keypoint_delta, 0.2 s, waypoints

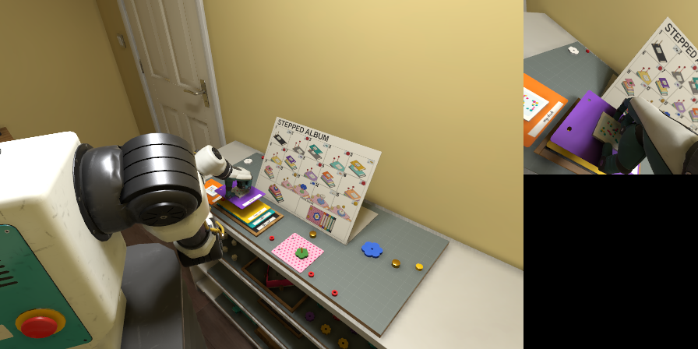R -134 675 898, 0 100 0, 73 0 68, 27, tips 16 19 107, 16 77 107, 6 45 62, -10 43 56, -22 42 51. Base. Camera 1558, -5 56 83, 100 8 0

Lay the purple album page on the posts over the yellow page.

R501504499510500510488500490t500506498i501493498m500499501r500500500l500500500 B500500500
